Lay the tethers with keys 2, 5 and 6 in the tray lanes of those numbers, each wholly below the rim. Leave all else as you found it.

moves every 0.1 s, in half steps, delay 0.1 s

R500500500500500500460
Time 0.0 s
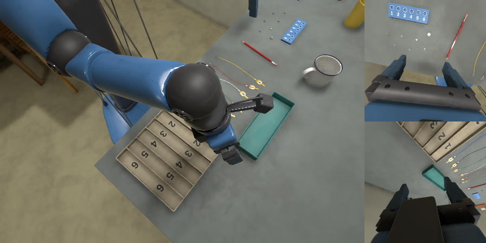C566 R522613289536593501473509596094e436582328 L569630424524597495437512423094e477588432

R499504506496494499460
R497512518490482499460
R493526535479460501500
R491540551467438500460
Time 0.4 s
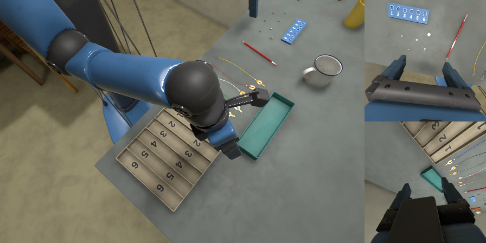C566 R522615291536593500463515592074e435583330 L569630424524597496437512423094e477588432

R490548562458426502460
R489552567458422504462
R489552567457420505500
R489552567457422505500
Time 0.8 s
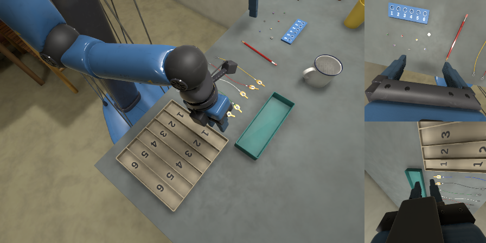C566 R519626305536593492421536549018e426586338 L569630424524597495437512423094e477588432

R489554567459422508500
R491556566458422512500
R501558552458424512500
R514562535457424514500
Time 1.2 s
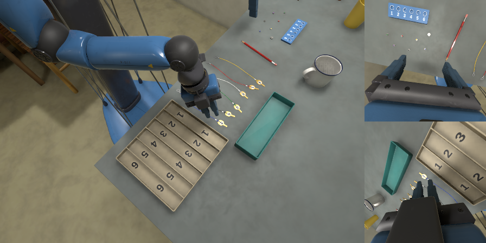C566 R518639320537591483408534482016e418588344 L569630424524597496437512423094e477588432

R523556516457424516500
R527540501458424518500
R523526491465438516500
R513514491477460510500
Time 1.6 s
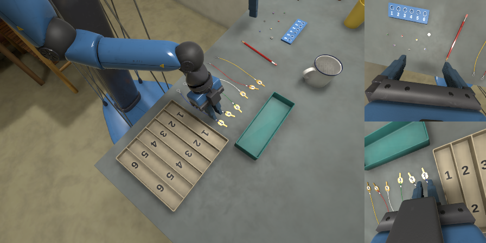C566 R523650322538589475432509427016e421587345 L569630424524597496437512423094e477588432

R508506494488478505500
hold
hold
R500500500500500500500
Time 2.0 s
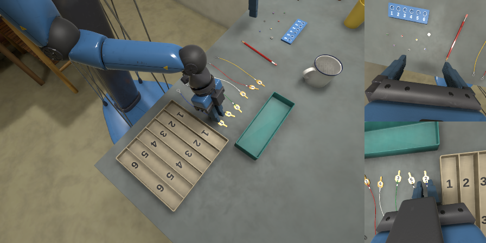C566 R524651321538588474443500418016e423587344 L569630424524597495437512423094e477588432

hold
R500500500
hold
R500504498
R501510494
R504514493
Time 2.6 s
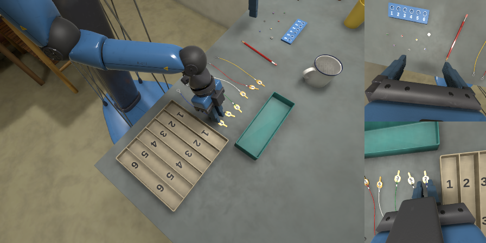C566 R524652321538589474443500418016e423587344 L569630424524597495437512423094e477588432

R503516495500502500500
R502514499
R502506500
R500506500
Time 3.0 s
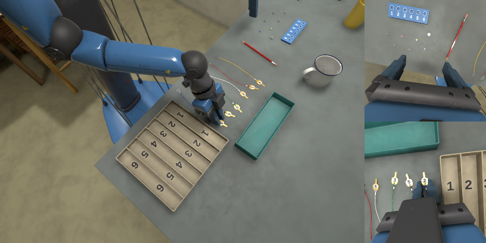C566 R525655320538589473442500418015e425587344 L569629424524597495437512423094e477588432

hold
hold
R502506500500500500485
hold
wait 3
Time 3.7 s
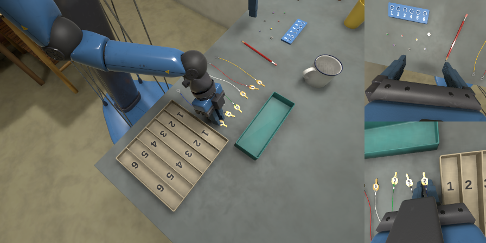C566 R525655320538588473442500418009e425587344 L569630424524597495437512423094e477588432

hold
hold
hold
hold
R496486499
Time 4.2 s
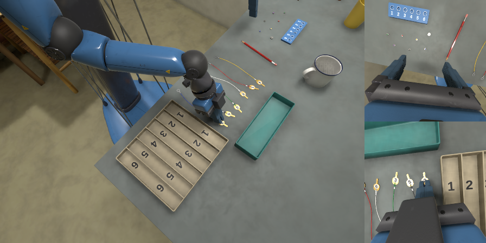C566 R525655320538588473442500418003e425587344 L569630424524597495437512423094e477588432

R493464502
R490432506
R485408509
R485398511
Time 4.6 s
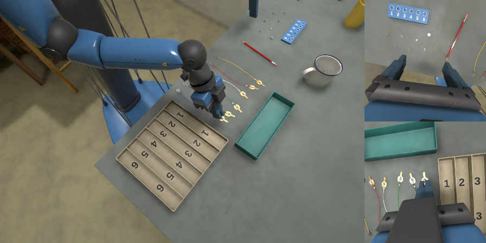C566 R523641321538588473442500418003e421587345 L569630424524597496437512423094e477588432

R483398508
R477404492
R472414472500498502500
R465438443
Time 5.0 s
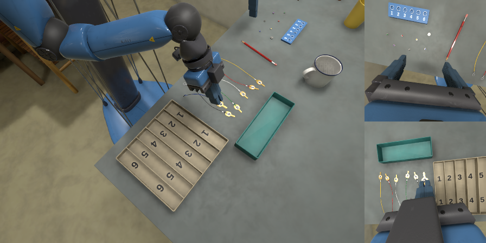C566 R519622321539588473443500418003e419588345 L569630424524597495437512423094e477588432

R460466424
R462484422500498500500
R468494434
R477498453
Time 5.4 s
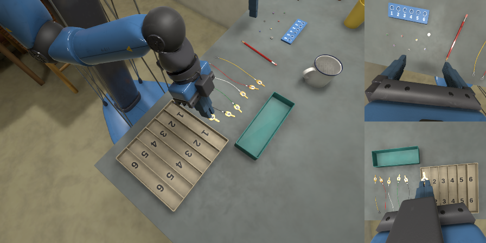C566 R510615304539589475444500417003e416588343 L569630424524597495437512423094e477588432

R487498472
R493498486
R498498493
hold
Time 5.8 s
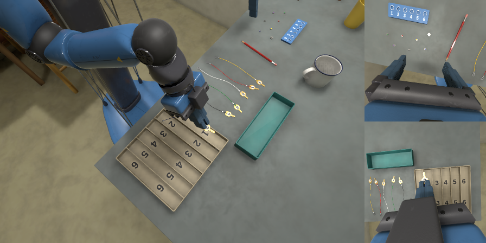C566 R508615300539589474444500417003e415588343 L569630424524597495437512423094e477588432

hold
R500500500
hold
hold
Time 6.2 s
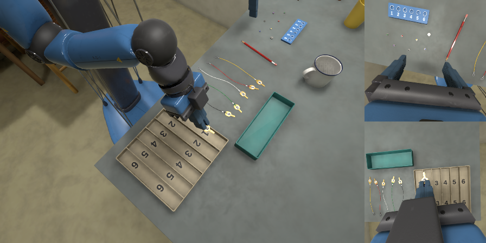C566 R508615299539589474444500417003e415588343 L569630424524597495437512423094e477588432

hold
hold
hold
hold
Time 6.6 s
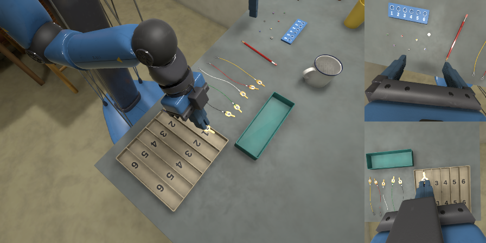C566 R508615299539589474444500417003e415588343 L569630424524597495437512423094e477588432

hold
hold
hold
hold
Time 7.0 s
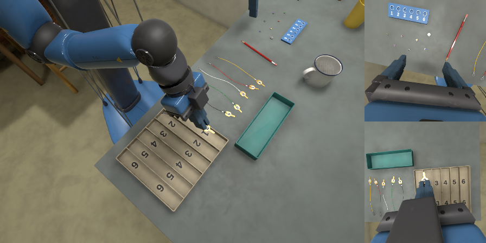C566 R508615299539589474444500417003e415588343 L569630424524597495437512423094e477588432

hold
hold
hold
hold
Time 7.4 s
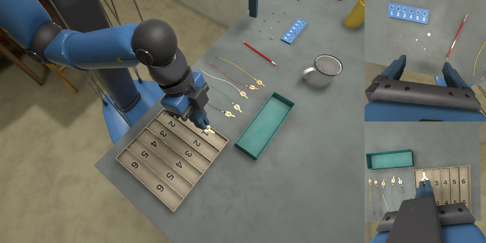C566 R508615299539589474444500417003e415588343 L569630424524597495437512423094e477588432

hold
hold
hold
hold
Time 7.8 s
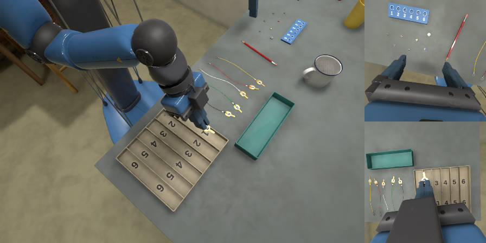C566 R508615299539589474444500417003e415588343 L569630424524597495437512423094e477588432

hold
hold
R500518500500498500500
R500540500
R502562499
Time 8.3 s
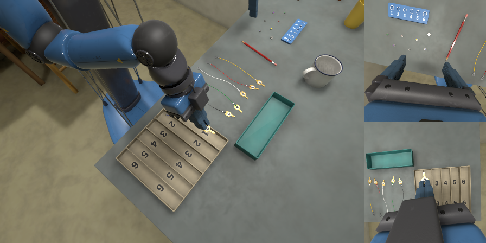C566 R508618299539589474445500417003e414588343 L569630424524597495437512423094e477588432

R505580495
R509588488
R514588485
R514582487
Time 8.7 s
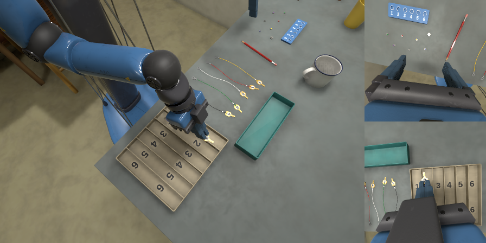C566 R510636297539589474445500417003e414588343 L569630424524597495437512423094e477588432

R511576490
R508560494
R503544497
R500526498
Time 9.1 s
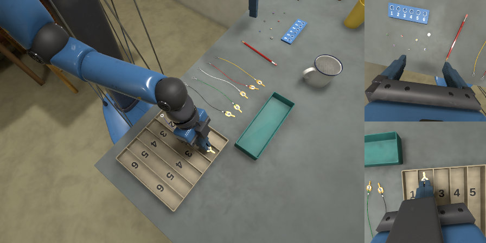C566 R512650296539589474445500417003e417588342 L569630424524597496437512423094e477588432

R500510500
R500502500
hold
hold
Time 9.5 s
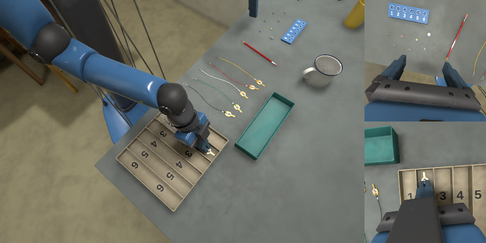C566 R512654295539588474445500417003e417588342 L569630424524597495437512423094e477588432

R500500500500500500510
R500500500500500500506
hold
hold
hold
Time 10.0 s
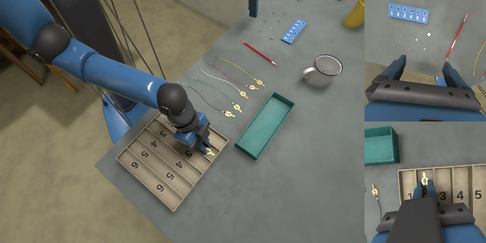C566 R512654295539588474445500417013e417588342 L569630424524597495437512423094e477588432

hold
hold
hold
R500482500
R501464504
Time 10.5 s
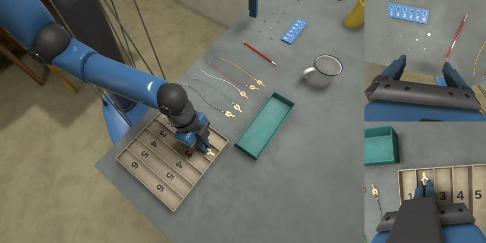C566 R512653295539589474445500417009e417588342 L569630424524597495437512423094e477588432

R505446520
R509440537500498500507
R516460564500496500500
R522486584500494500500
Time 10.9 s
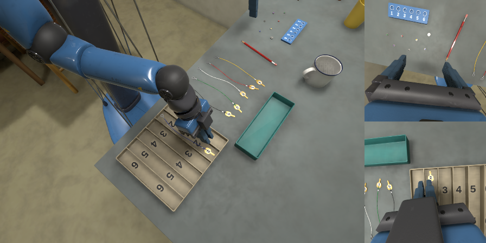C566 R514642301539588475446500416009e416588343 L569630424524597496437512423094e477588432

R524498593500492500500
R526502591500492500500
R534510583500492500500
R542520571500490500500
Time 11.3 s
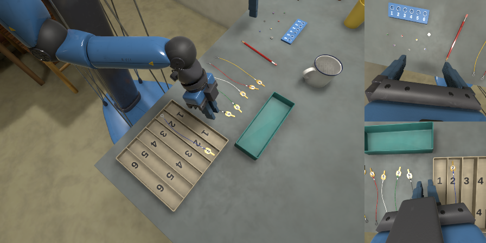C566 R520642322540588476450499413016e416588345 L569630424524597496437512423094e477588432

R545528541500490498500
R542530513502492499500
R532524498502494500500
R518514494
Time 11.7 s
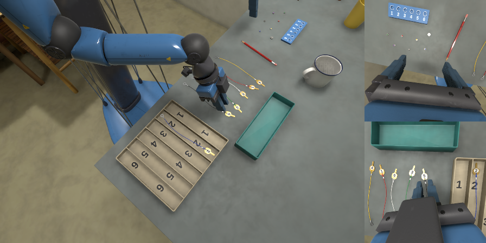C566 R530648329542588479456500410016e426587345 L569630424524597495437512423094e477588432

R507506496500498498500
R502502499
hold
R500500498
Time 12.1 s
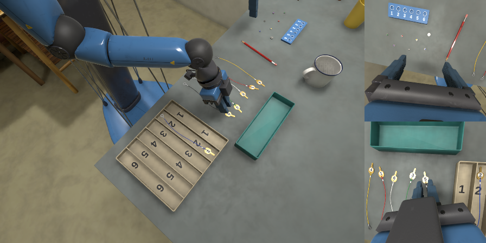C566 R531649328543588480457500410016e427586345 L569630424524597495437512423094e477588432

hold
R500500500
R500502500
R502510499
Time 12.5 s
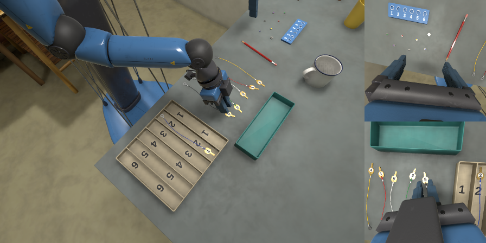C566 R531650328543588480457500410016e427586345 L569630424524597495437512423094e477588432

R505516497
R505520497
R502522499500502502500
R500516500
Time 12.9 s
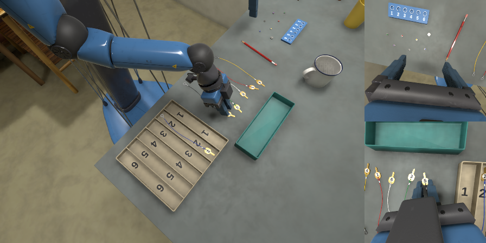C566 R532653328543588480457500410016e428586345 L569630424524597495437512423094e477588432

R500508500
hold
hold
R498502500500500500484
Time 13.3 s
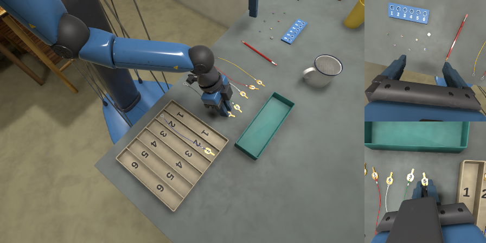C566 R532655328542588479456500410016e429586345 L569630424524597495437512423094e477588432

hold
hold
R498502500500500500500
hold
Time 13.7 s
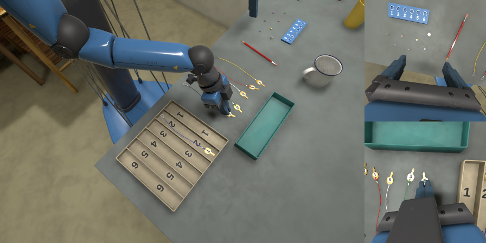C566 R532655328542588479456500410004e429586345 L569630424524597495437512423094e477588432

hold
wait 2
R496482501
R491460502
R490432506
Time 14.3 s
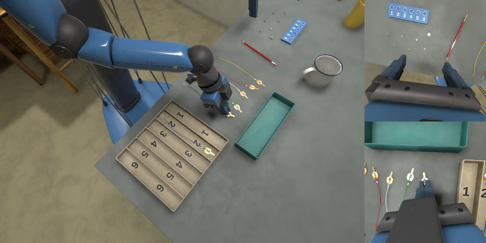C566 R531652328542588479456500410003e427586345 L569630424524597495437512423094e477588432

R486410507
R483400508
R482400506500502500500
R475404492
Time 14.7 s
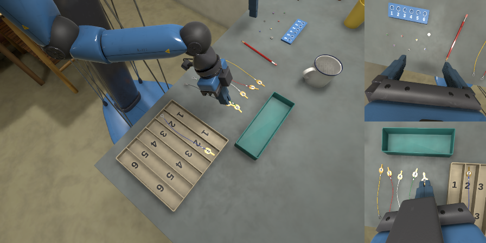C566 R528635329543588479456500410003e423587345 L569630424524597495437512423094e477588432

R465414475500502500500
R455442449500504500500
R446468428
R441486417500504502500
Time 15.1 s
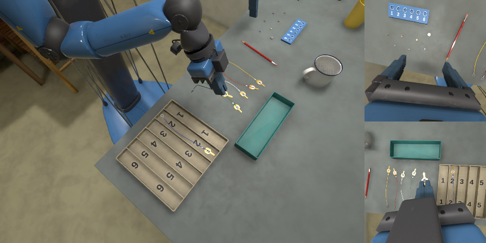C566 R521617324543588479455500411003e419588345 L569630424524597495437512423094e477588432

R440494414
R441498415498504500500
R441498415
R443498415
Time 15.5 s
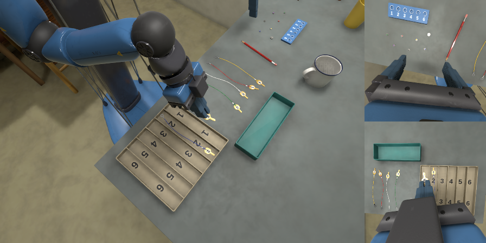C566 R507616305542588478453500412003e412588345 L569630424524597495437512423094e477588432

R443500417500504502500
R443498417
R444498420500504500500
R452498430
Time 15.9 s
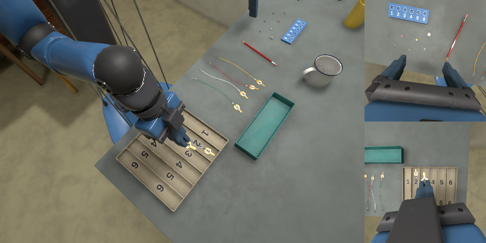C566 R493615284541588477451500413003e410588345 L569630424524597495437512423094e477588432

R461498442498504501500
R473498460
R483500477500502500500
R491500487
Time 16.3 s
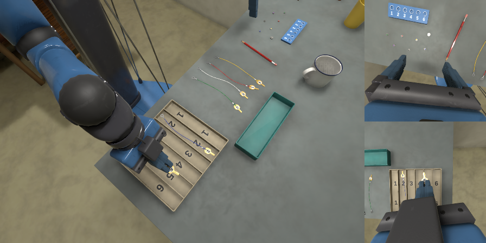C566 R486615273541588476449500414003e410588343 L569630424524597495437512423094e477588432

R495500495
hold
R500500500
hold
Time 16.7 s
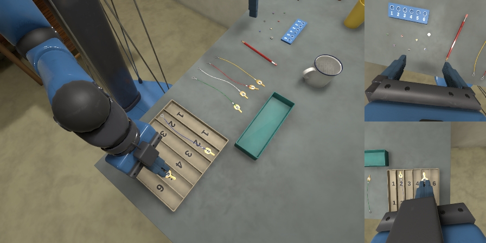C566 R484615272541588476449500414003e411588343 L569630424524597495437512423094e477588432

hold
hold
hold
hold
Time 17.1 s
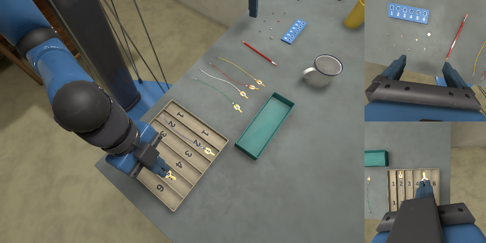C566 R485615271541588476449500414003e411588343 L569630424524597495437512423094e477588432

hold
hold
hold
hold
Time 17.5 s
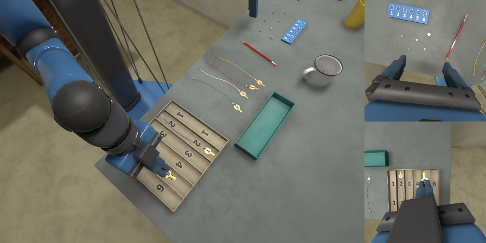C566 R485615271541588476449500414003e411588343 L569630424524597495437512423094e477588432

hold
R500502500
R500518500
R502538499
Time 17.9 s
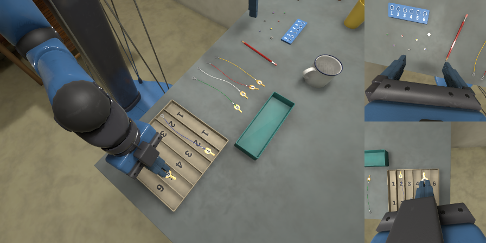C566 R485615271541588476449500414003e411588343 L569630424524597495437512423094e477588432

R507560498
R513580497
R521586497
R526586496
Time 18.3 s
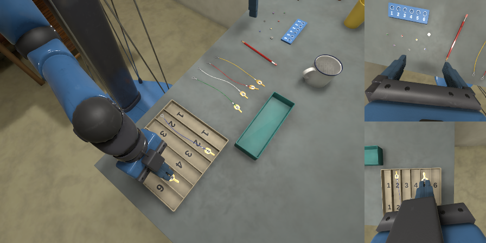C566 R486628271541588476449500414003e410588344 L569630424524597495437512423094e477588432

R522582495
R514576495
R507560496
R503544497
